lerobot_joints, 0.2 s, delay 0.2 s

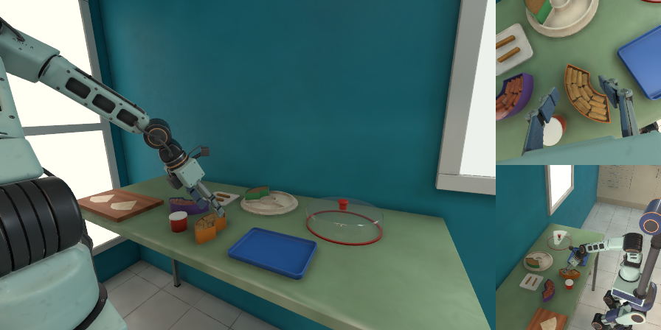R joints -99 37 -84 136 65 25 153, 446 138 78, 48 -5 -88, -9 -100 0, 85. Torso joints 259. Base. Camera 21 -404 359, 73 64 -22, 65 -76 -5
{"j1.pos": -99.1, "j2.pos": 36.7, "j3.pos": -84.3, "j4.pos": 135.6, "j5.pos": 64.7, "j6.pos": 24.6, "j7.pos": 153.4, "grip.pos": 62, "t1.pos": 259.3, "forward.pos": 0.0, "left.pos": 0.0, "turn_left.pos": 0.0}

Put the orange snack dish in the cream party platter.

{"j1.pos": -89.0, "j2.pos": 34.9, "j3.pos": -71.5, "j4.pos": 135.4, "j5.pos": 73.4, "j6.pos": 17.8, "j7.pos": 145.4, "grip.pos": 57, "t1.pos": 259.3, "forward.pos": 0.0, "left.pos": -0.2, "turn_left.pos": 0.0}
